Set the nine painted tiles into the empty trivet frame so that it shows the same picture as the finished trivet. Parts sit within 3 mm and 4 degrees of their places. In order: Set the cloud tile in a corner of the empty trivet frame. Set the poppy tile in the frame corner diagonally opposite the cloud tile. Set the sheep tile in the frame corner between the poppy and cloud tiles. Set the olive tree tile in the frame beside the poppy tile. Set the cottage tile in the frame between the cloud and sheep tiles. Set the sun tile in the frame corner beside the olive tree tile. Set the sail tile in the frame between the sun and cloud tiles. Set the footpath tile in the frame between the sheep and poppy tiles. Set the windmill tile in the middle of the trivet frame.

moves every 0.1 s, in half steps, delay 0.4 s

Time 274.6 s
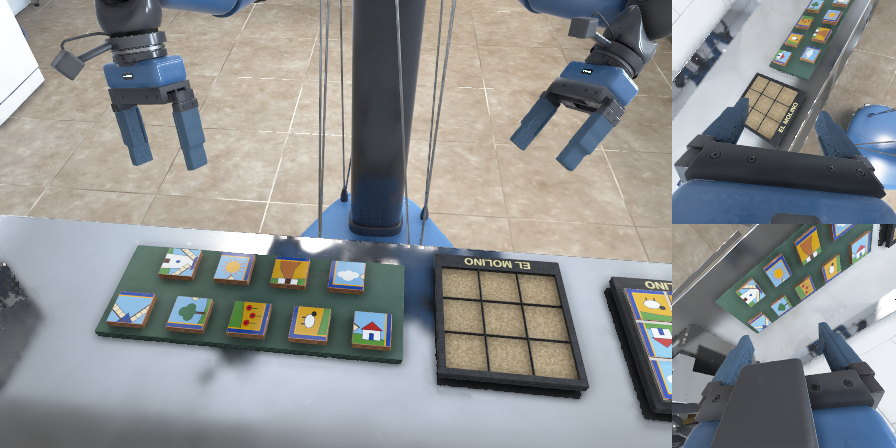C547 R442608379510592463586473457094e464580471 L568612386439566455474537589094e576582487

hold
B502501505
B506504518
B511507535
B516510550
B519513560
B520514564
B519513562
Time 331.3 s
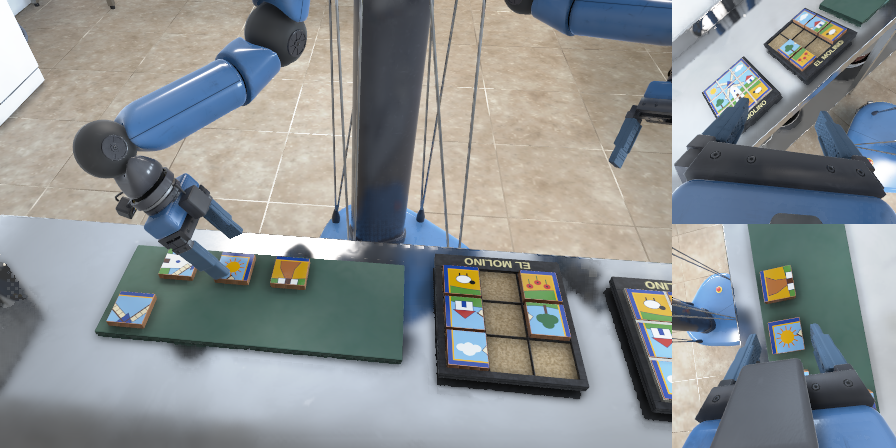C547 R456650375556583493488500401072e475593440 L615626392457566438446537576094e589596490

R514514499
R516520499
R512522497
R508518497
R504514498500502500494
R500508500
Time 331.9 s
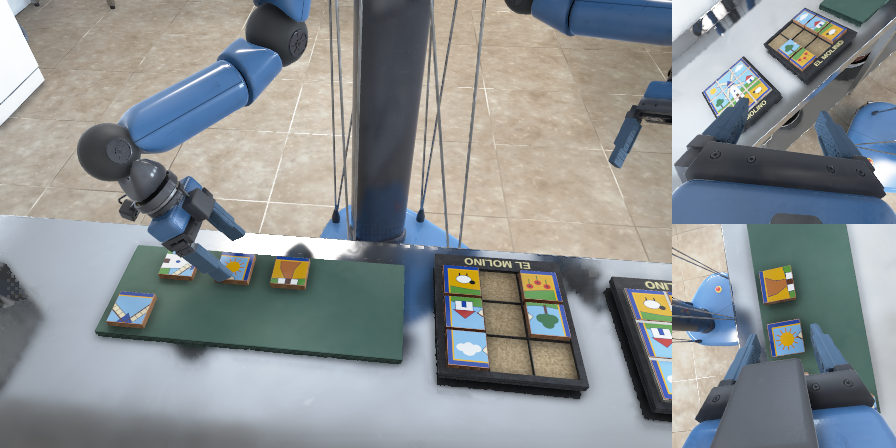C547 R457652375555583493488500401072e475593440 L615626392458566438446537576094e589596490

R500504502500500500500
hold
hold
R500498500500500500482
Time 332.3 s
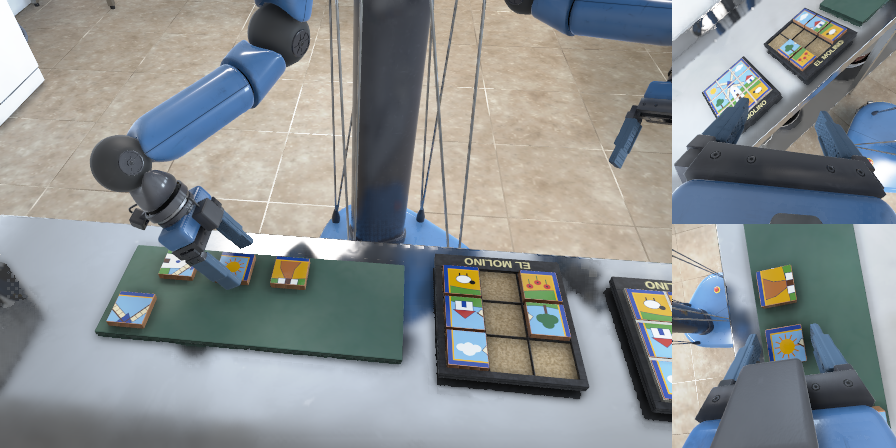C547 R459656374555583493488500401072e476593440 L615626392458566438446537576094e589596490

hold
hold
hold
R500500500500500500493
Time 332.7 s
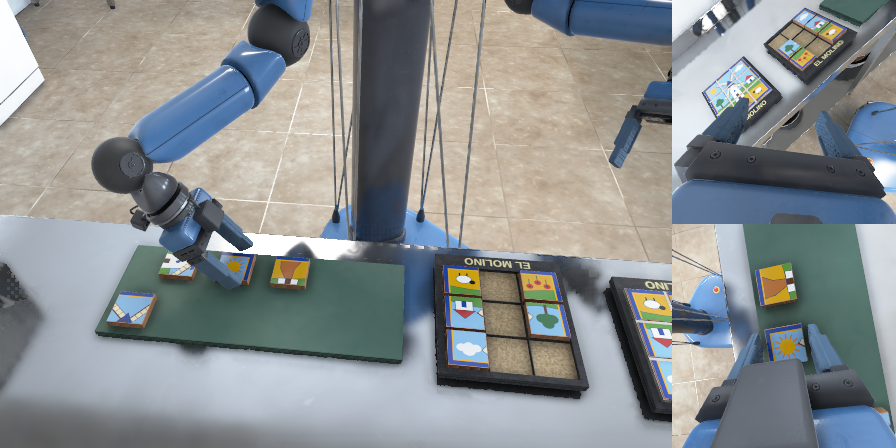C547 R459656375555583493488500401066e476593440 L615626392457566438446537576094e589596490

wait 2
R500492500
R502482500
R508464497500502500500
R521450491500508500500
R550450480500520500500
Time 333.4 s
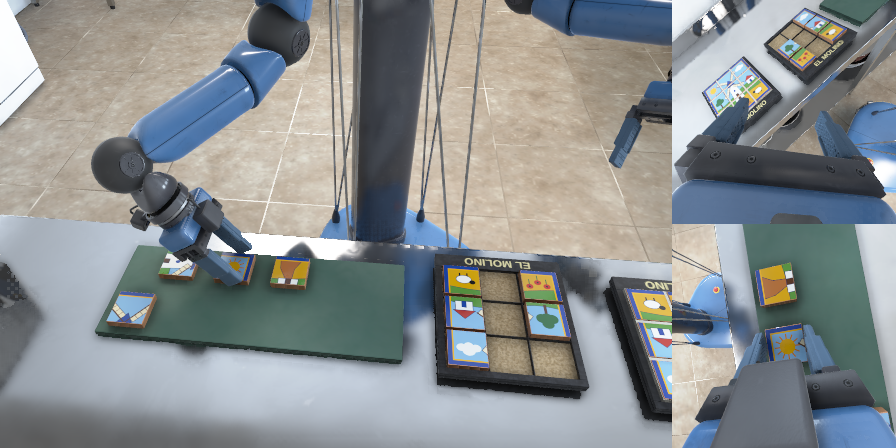C547 R459656375555583493488500401054e476593440 L615626392457566438446537576094e589596490

R581460468500532500500
R607478458500542498500
R620490451498548498500
R624496449498550500500
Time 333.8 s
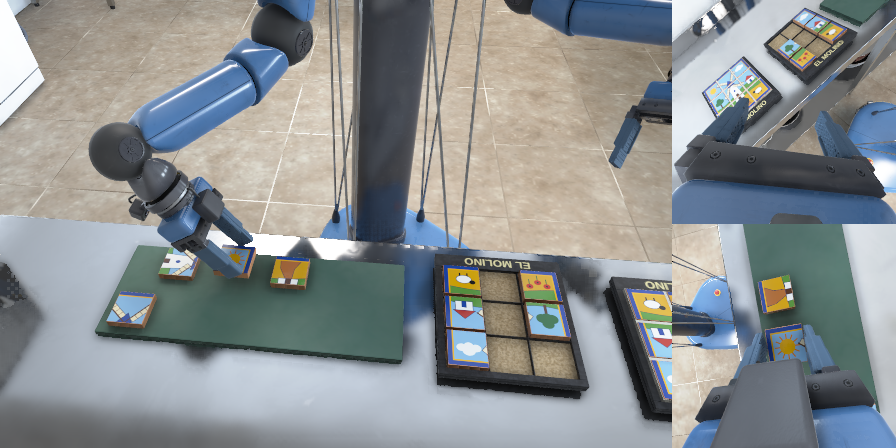C547 R461649374555583492485500401054e478594442 L615626392458566438446537576094e589596490

R624498449498550500500
R624500449498550498500
R622500449498550498500
R622500451500550498500
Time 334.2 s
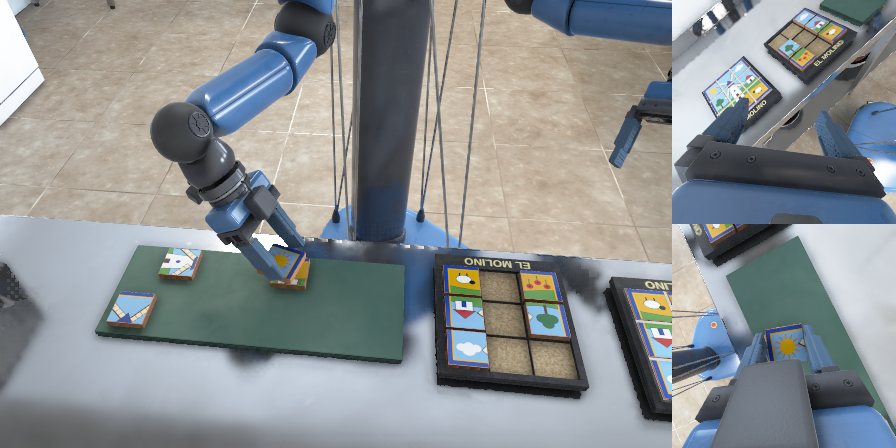C547 R480644366551583479461500408054e487596451 L615626392458566438446537576094e589596490

R624500451500550498500
R624502451498550500500
R622504451498550500500
R622510451500550500500
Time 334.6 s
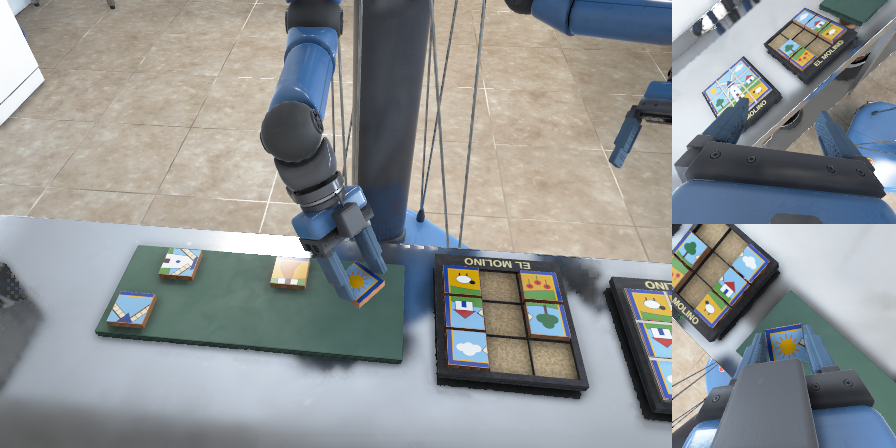C547 R510644354537584459426500432054e489596457 L615626392458566438446537576094e589596490

R620516453500548500500
R613518456500546500500
R601516461500542500500
R578512472500532500500
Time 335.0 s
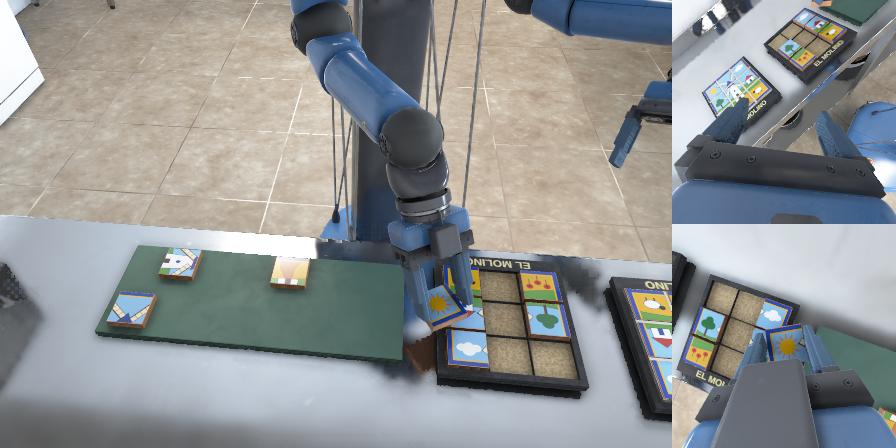C547 R537644343519583448406500465054e494595447 L615626392458566438446537576094e589596490

R555508482500522498500
R533506490500514498500
R516502495500508500500
R506500498
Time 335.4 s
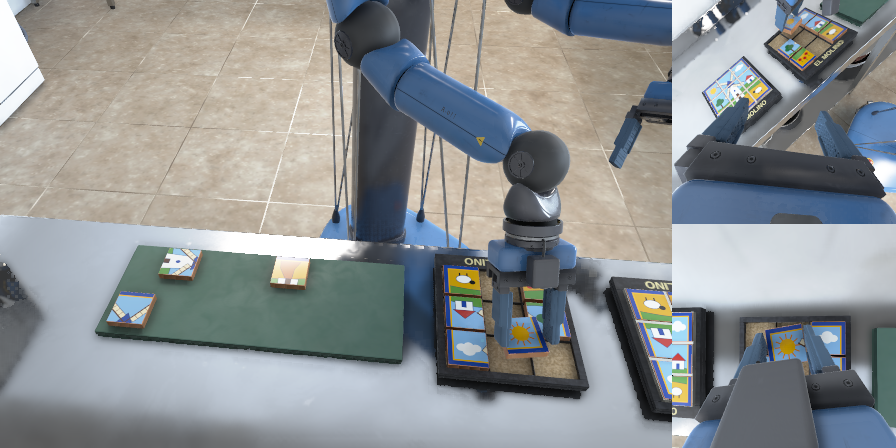C547 R559648334502583445400500496054e513588428 L615626392458566438446537576094e589596490

hold
hold
hold
hold
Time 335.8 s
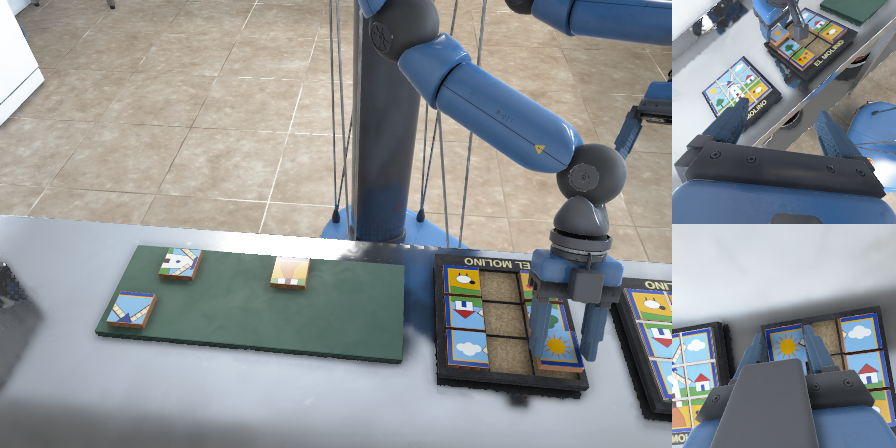C547 R570650330493583445401500512054e523581420 L615626392458566438446537576094e589596490

R500506500
R500512500
R500514500
R500516500
R500514500
R500510500
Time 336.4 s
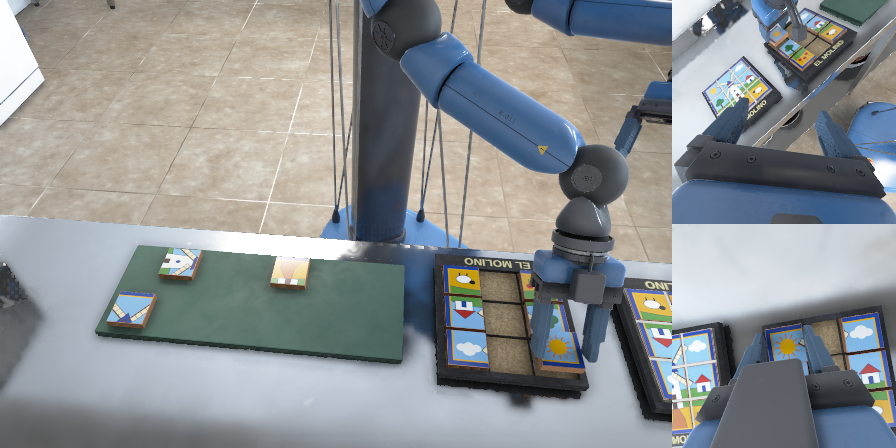C547 R571651330493583445401500512054e523581420 L615626392457566438446537576094e589596490

R500506502
R500502500
hold
R500500500
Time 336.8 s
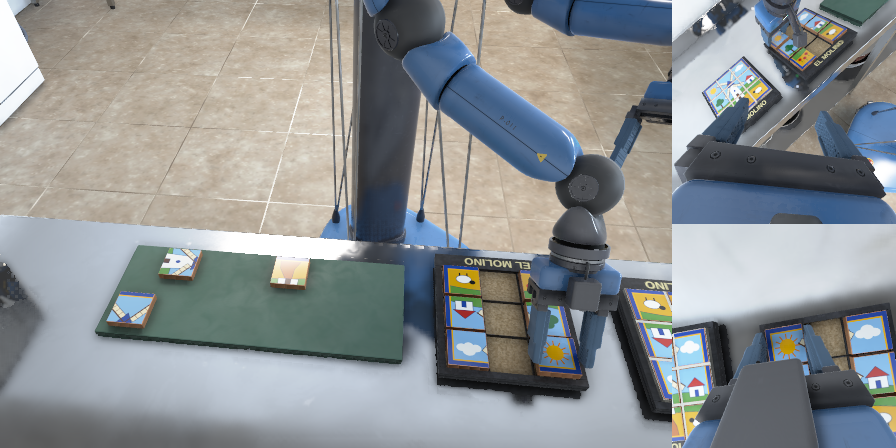C547 R571654330493583445401500512054e524580419 L615626392458566438446537576094e589596490

hold
hold
R500500500500500500510
R500500500500500500508
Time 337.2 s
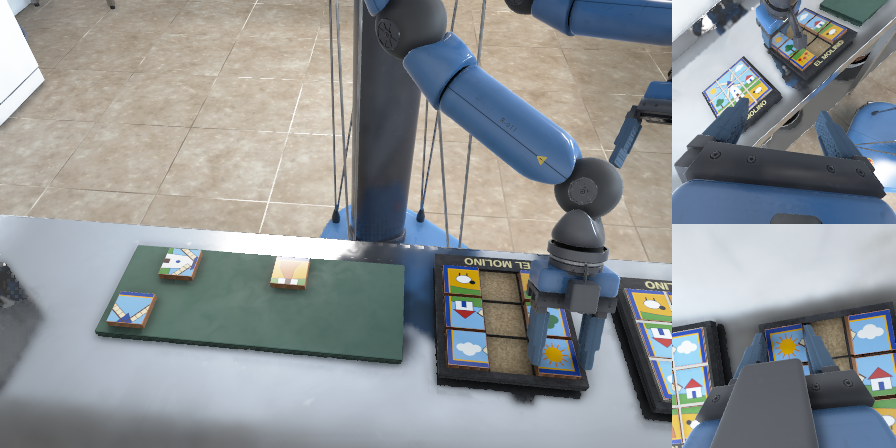C547 R571655330493583445401500512054e524580419 L615626392457566438446537576094e589596490

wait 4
R498496502500500500510
R498488502
R494476502500502500500
R488460501498504500500
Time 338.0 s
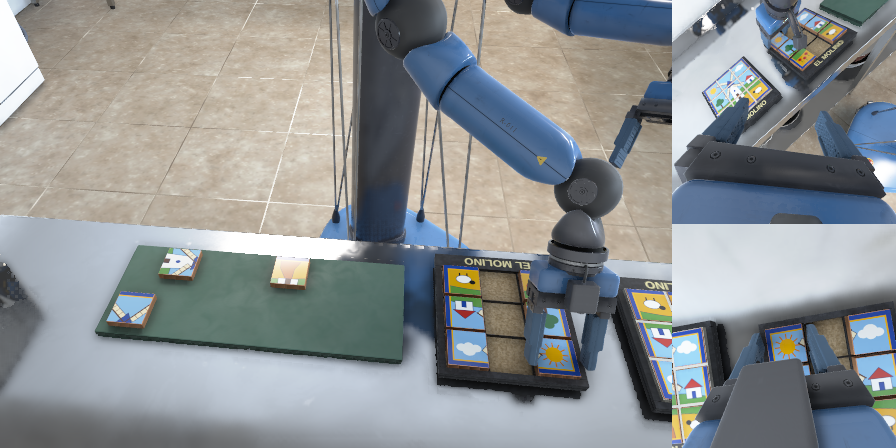C547 R571655330493583445401500512062e524579418 L615626392457566438446537576094e589596490

R462454505498512500500
R423460510500524500500
R391472516500532500500
R366486518498540500500
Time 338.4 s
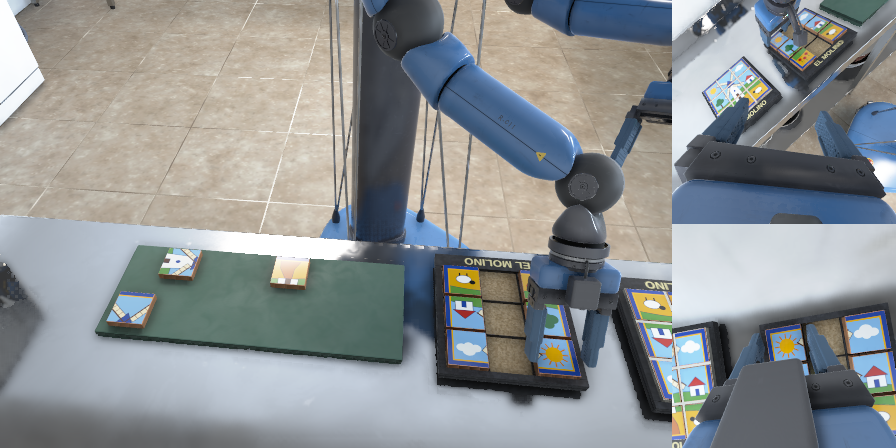C547 R570652330493583445401500512064e523581420 L615626392457566438446537576094e589596490

R354496521498544502500
R352500523498546502500
R352500523498546502500
R354500523498544502500
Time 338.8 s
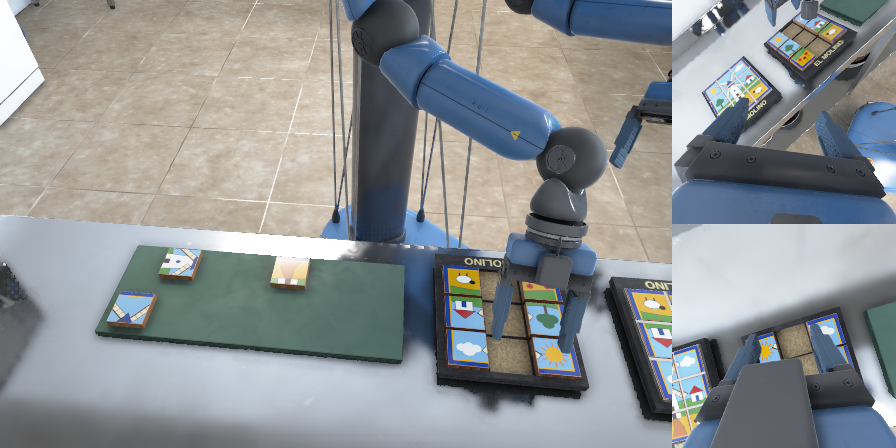C547 R559644332487583446403500524072e514587426 L615626392457566438446537576094e589596490

R354500523498544504500
R354500525500546504500
R354500525500546502500
R354500525500546502500
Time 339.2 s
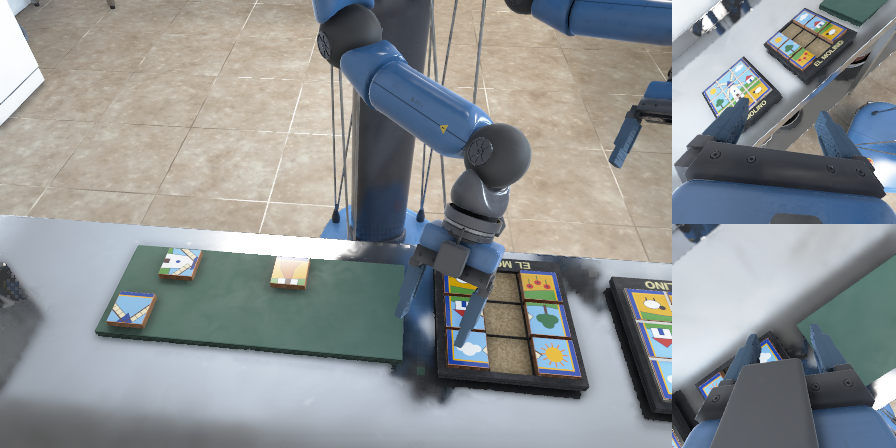C547 R523643337468582453418501557072e503592434 L615626392457566438446537576094e589596490

R356502526500546504500
R356502526500544504500
R356506526500544504500
R356512526500546504500
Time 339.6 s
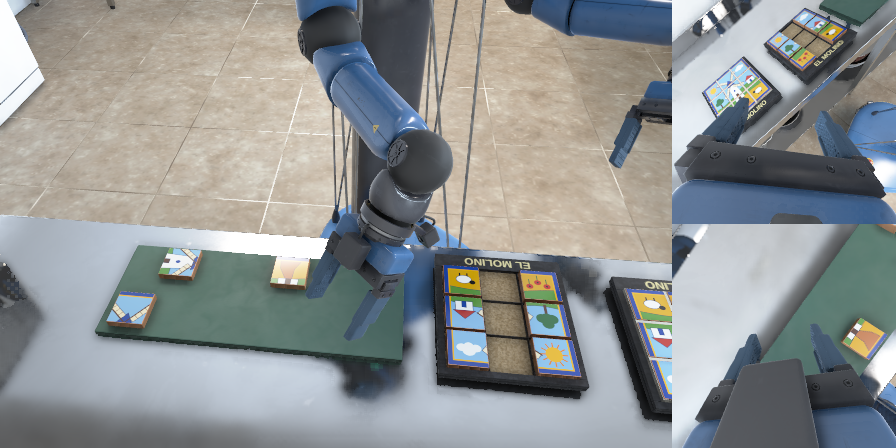C547 R492643343453582466442500581072e495594439 L615626392457566438446537576094e589596490

R360516526500544504500
R368518526500542502500
R384518522500536502500
R405516517500530502500
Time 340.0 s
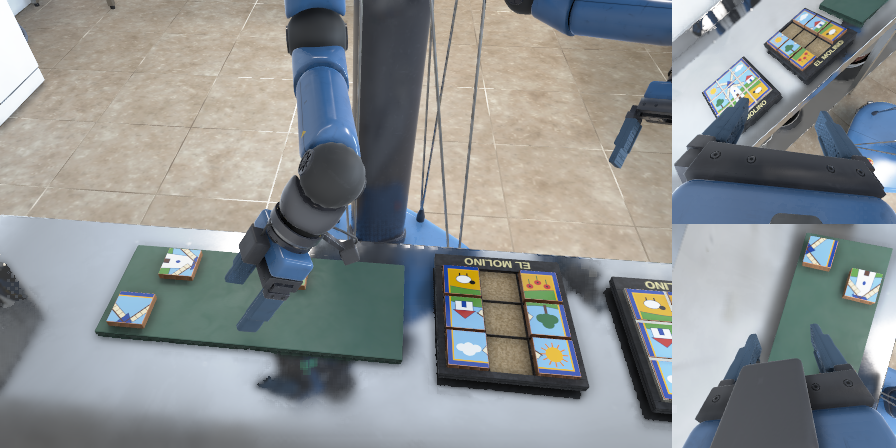C547 R464644348444581481467500595072e490594438 L615626392457566438446537576094e589596490

R431512513500522502500
R455508509500514502500
R475504506500508502500
hold
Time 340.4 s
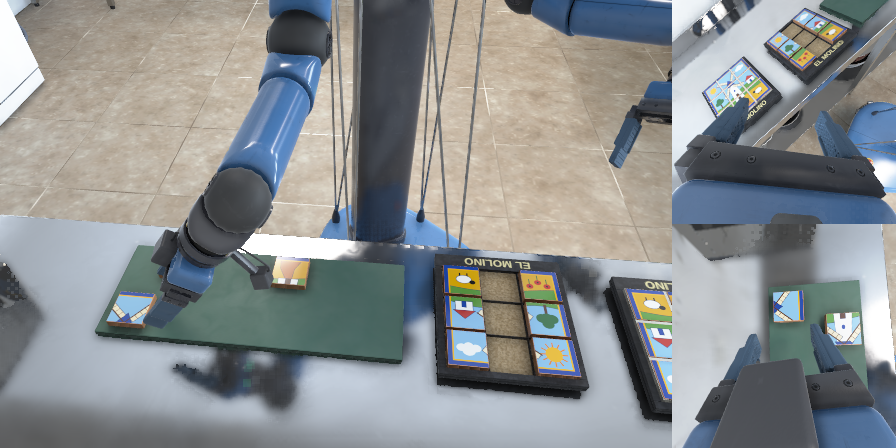C547 R432648354440580502502500600072e484592430 L615626392457566438446537576094e589596490

R498498500
hold
hold
hold
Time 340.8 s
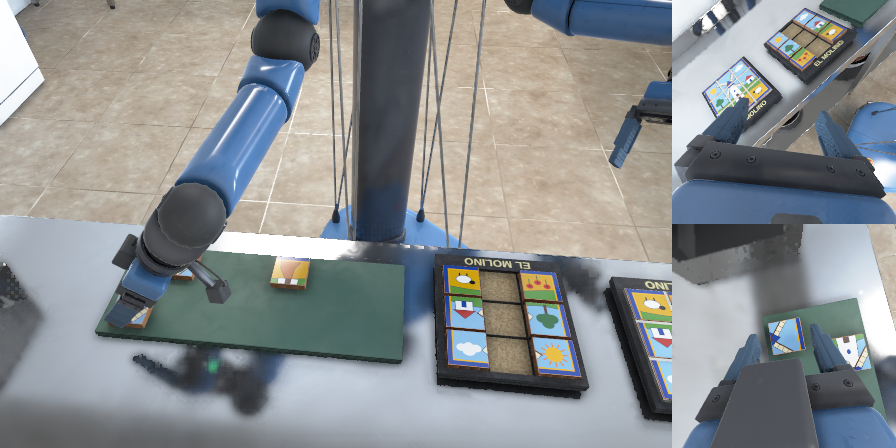C547 R421650356440579509514500599072e480590426 L615626392458566438446537576094e589596490

R494508502500498500500
R490514503
R488518503500498500500
R490520501
R494518502500498500500
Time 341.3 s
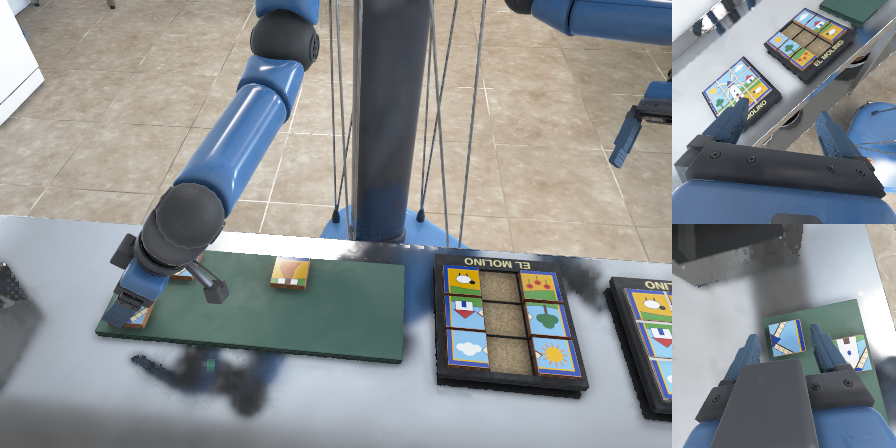C547 R421650356440579509515500599072e479590426 L615626392457566438446537576094e589596490

R496512500500498500494
R498508500
hold
hold
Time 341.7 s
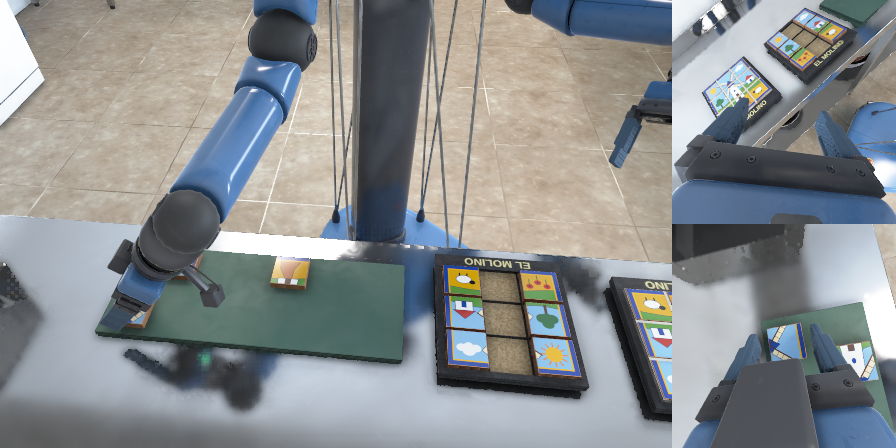C547 R418654356440579508513500599072e479589425 L615626392457566438446537576094e589596490

hold
R500500502500500500482
hold
R500500500
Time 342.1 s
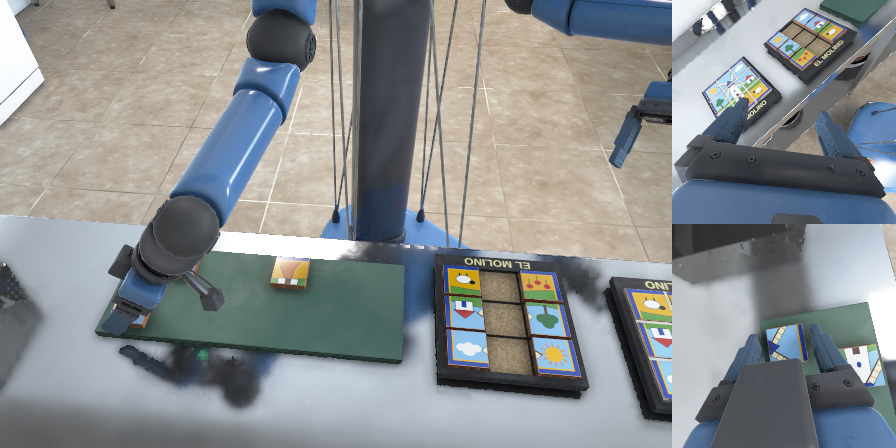C547 R418656356439579508512500599072e478589425 L615626392458566438446537576094e589596490

hold
R500500500500500500493
hold
hold
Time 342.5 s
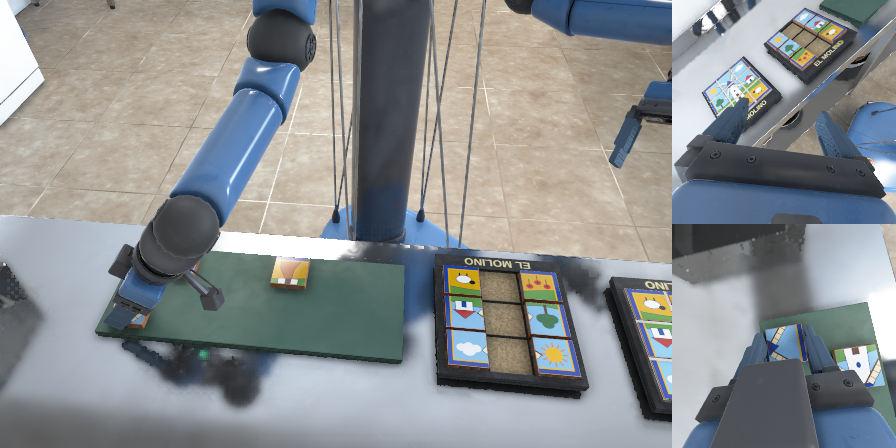C547 R418656356439579508512500599054e478589425 L615626392457566438446537576094e589596490

R500492500
R502482500
R506464498500496500500
R516450495500488500500
R543452489500472500500
R569462483500454500500
R590476476500438500500
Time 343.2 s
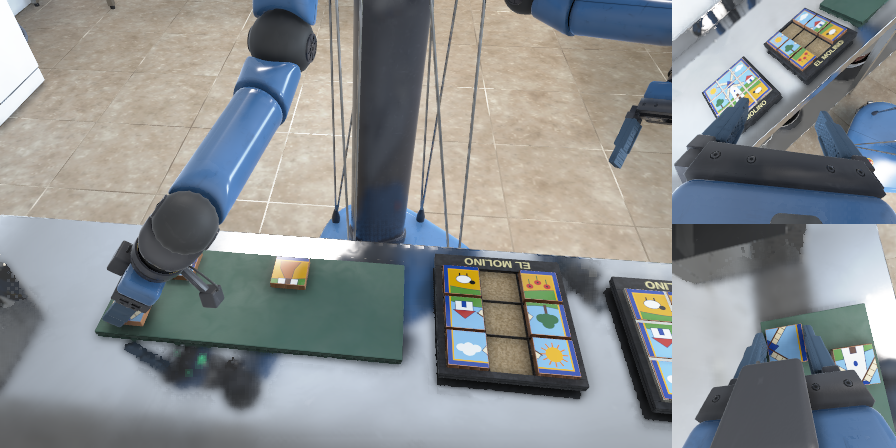C547 R418653356440579508512500599054e479590426 L615626392458566438446537576094e589596490

R604490474500430500500
R610498474498428500500
R612500474498428500500
R612500472500426500500
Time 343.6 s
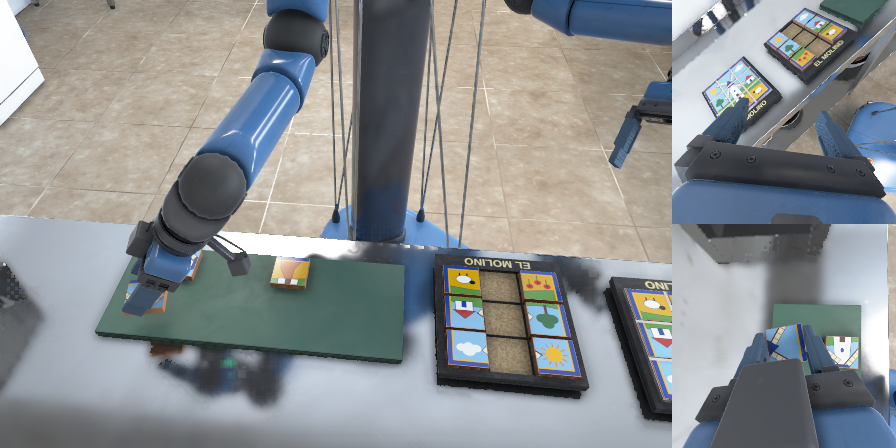C547 R429644353440580491485500599054e483593434 L615626392458566438446537576094e589596490

R614500474500426500500
R616500474500426498500
R618502477500426498500
R620502479500426498500
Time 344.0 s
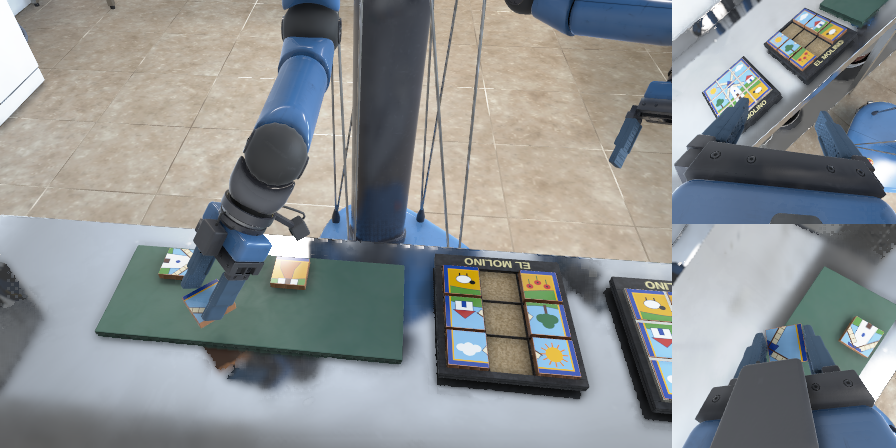C547 R454643348453579461436500577054e488596449 L615626392458566438446537576094e589596490

R620500481498426498500
R618500481500426498500
R620500483500426500500
R619500485500424498500
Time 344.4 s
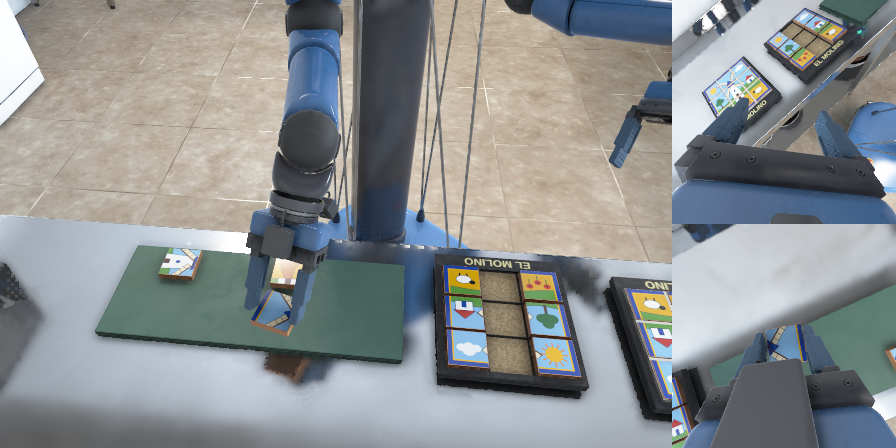C547 R479643342481580442405499530054e489596456 L615626392458566438446537576094e589596490

R617502487500426498500
R617502487500426498500
R617506488500426500500
R617512490500426500500
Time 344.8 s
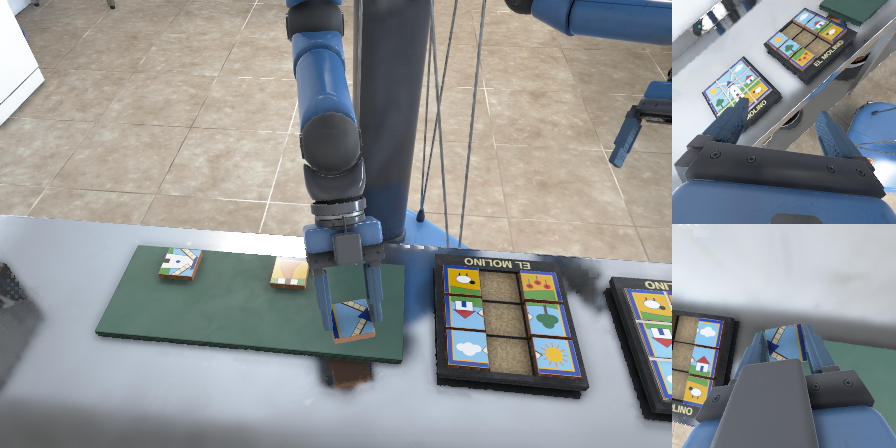C547 R506643339515579441403499475054e490596454 L615626392458566438446537576094e589596490

R613516492502428498500
R603518491502432498500
R593516493500438500500
R573514495500452500500
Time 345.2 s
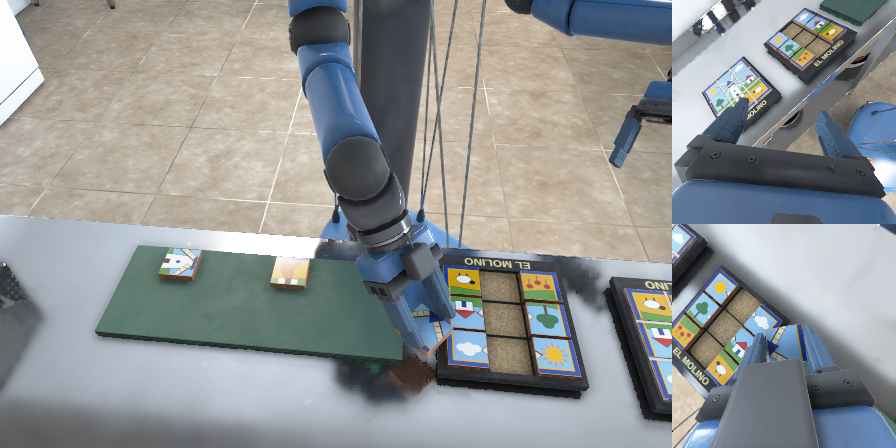C547 R531644336544579457431499427054e492595442 L615626392458566438446537576094e589596490

R550510498502466500500
R530506500502478500500
R514502501500488500500
R506500500
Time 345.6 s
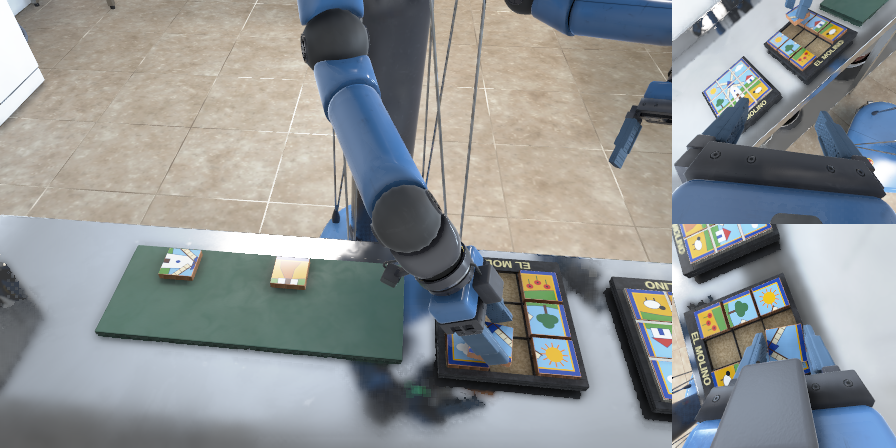C547 R553648335559579484474499403054e498589423 L615626392458566438446537576094e589596490

hold
hold
hold
hold
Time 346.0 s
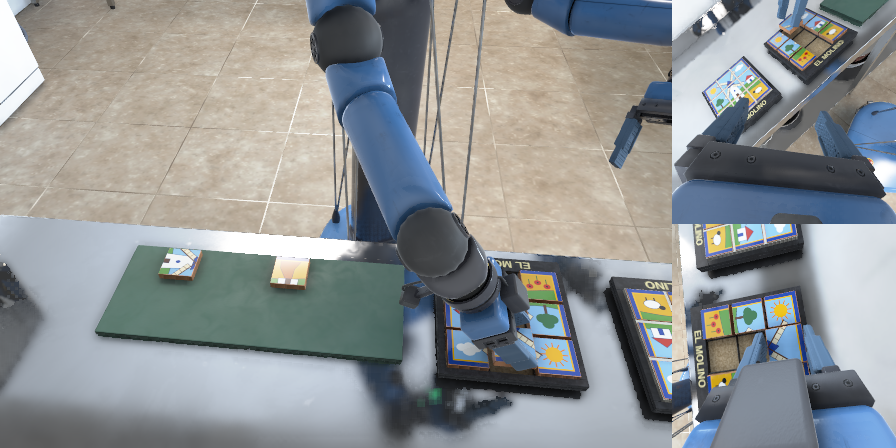C547 R559650335560579493488500401054e502584414 L615626392458566438446537576094e589596490

R500506500
R502512500
R502514498
R500516500
R500514500
R500510500
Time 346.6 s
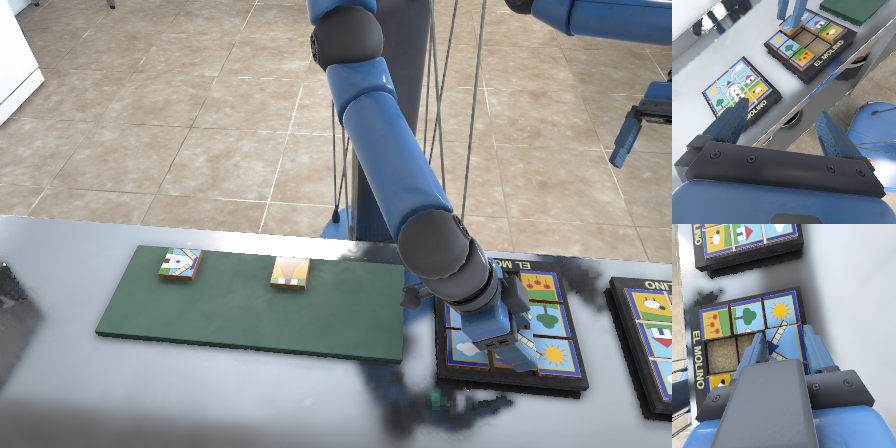C547 R559650335561579493488500401054e502583413 L615626392457566438446537576094e589596490

R500506500
hold
hold
hold
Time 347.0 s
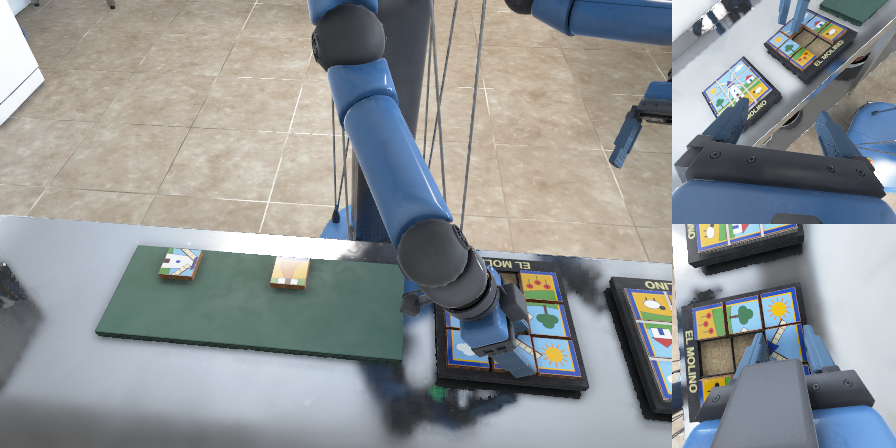C547 R559654334561579493488500401054e503583412 L615626392457566438446537576094e589596490

hold
R500500500
R500494500
R502488500
R500486500
R500488500
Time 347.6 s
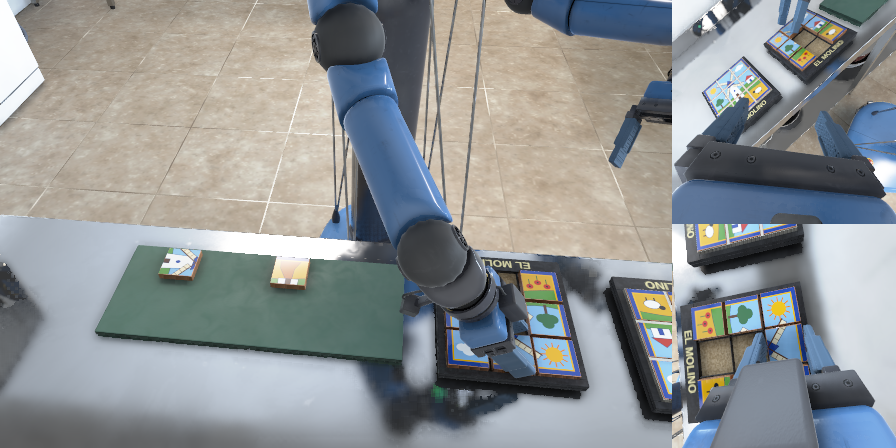C547 R559654334561579493488500401054e503582411 L615626392458566438446537576094e589596490

hold
hold
hold
hold
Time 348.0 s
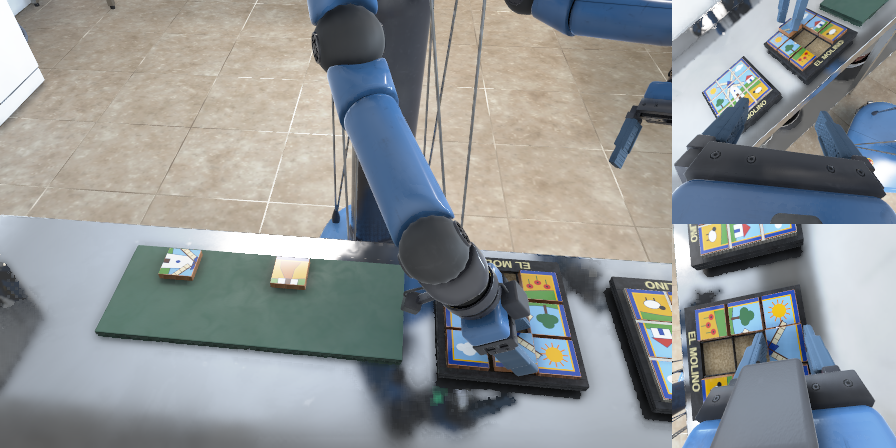C547 R560652334561579493488500401054e503583412 L615626392457566438446537576094e589596490

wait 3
R498502502500500504500
R498506502501500508500
R500510502501500508500
R500510500
R500508500500500502500
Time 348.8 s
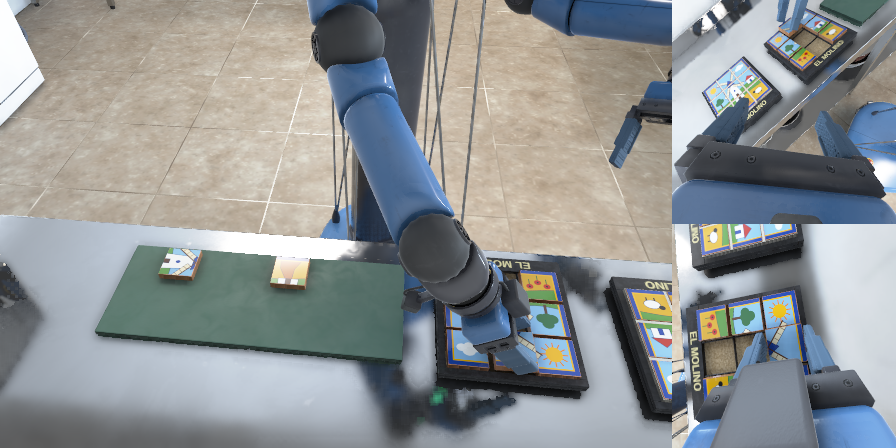C547 R560652334561579493488500401054e503583412 L615626392457566438446537576094e589596490

R500504500
R500504500
hold
hold
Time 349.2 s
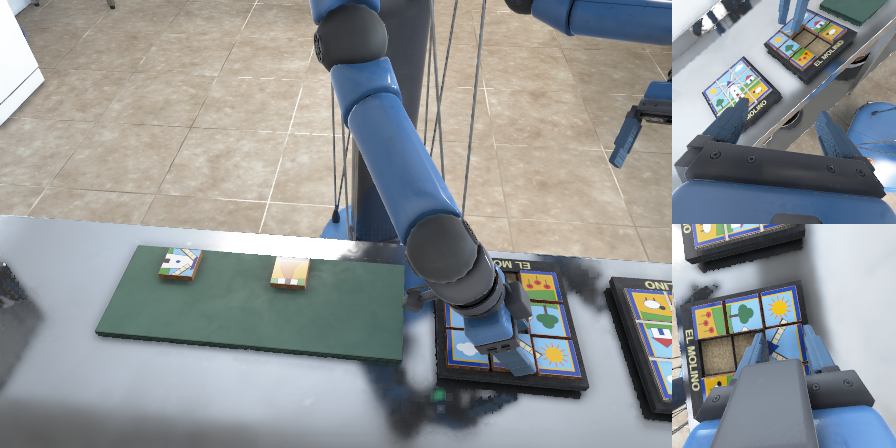C547 R559654335557582493488500401054e503582412 L615626392457566438446537576094e589596490

R500500500500500500510
R500500500500500500508
hold
hold
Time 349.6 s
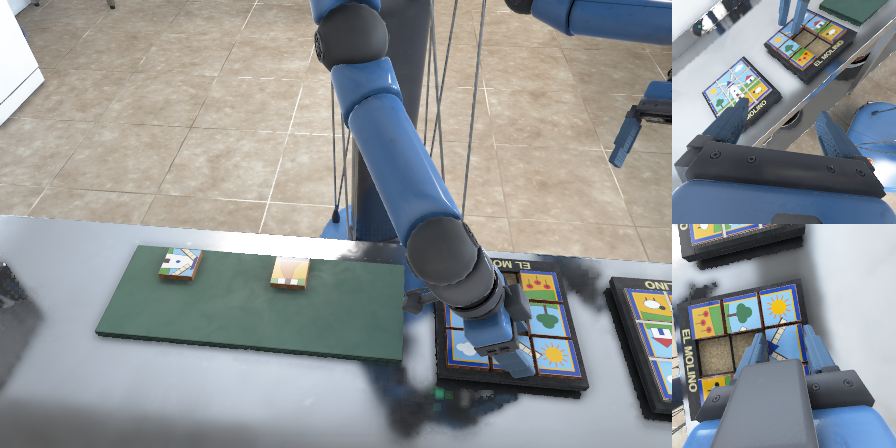C547 R559655335556582493488500401054e504582411 L615626392458566438446537576094e589596490

hold
hold
R500498500500500500510
R500492500
R498484500
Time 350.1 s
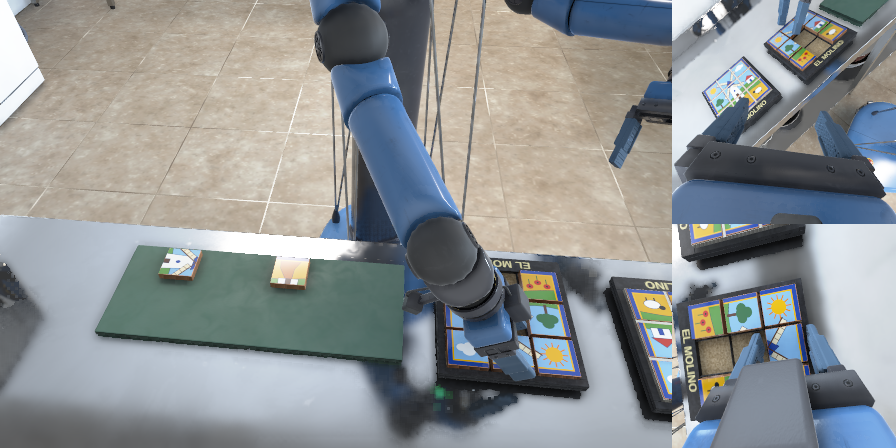C547 R559655335556582493488500401062e504582411 L615626392457566438446537576094e589596490

R494470504
R481456509
R454458523
R427466535
R406480545
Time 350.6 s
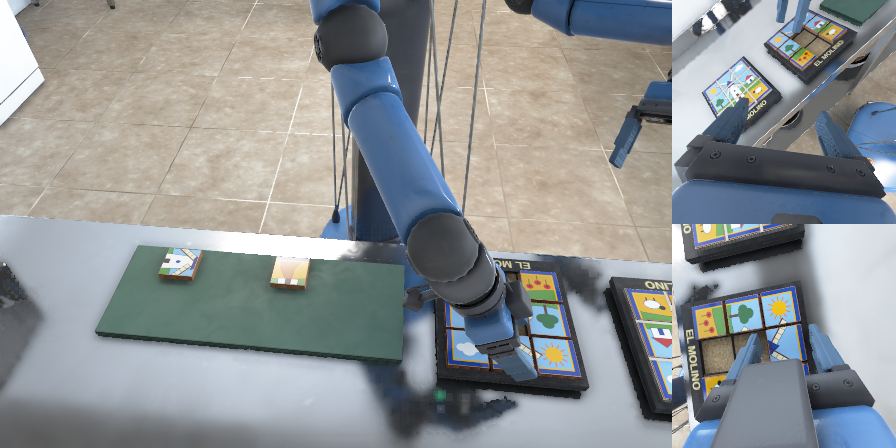C547 R559652334556582493488500401072e503582412 L615626392457566438446537576094e589596490

R392492550
R386498554
R388502554
R388504554502500502500
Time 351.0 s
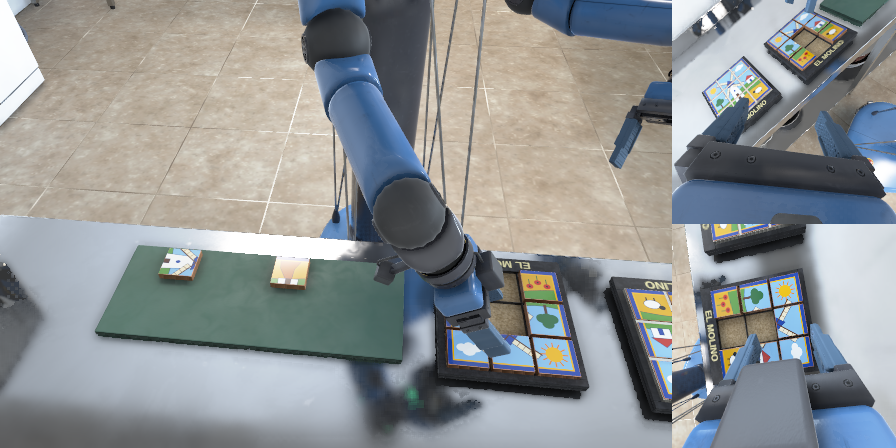C547 R547644340556583493488500401072e498588420 L615626392457566438446537576094e589596490

R386506554
R386510554
R388516552
R392520550
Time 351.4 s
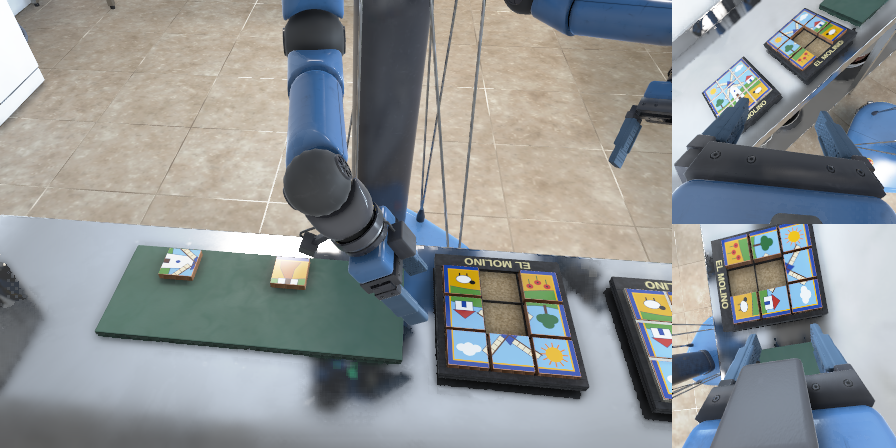C547 R522643352556582493488500401072e490593434 L615626392457566438446537576094e589596490

R398520549500500502500
R415518540
R434516531
R454512521
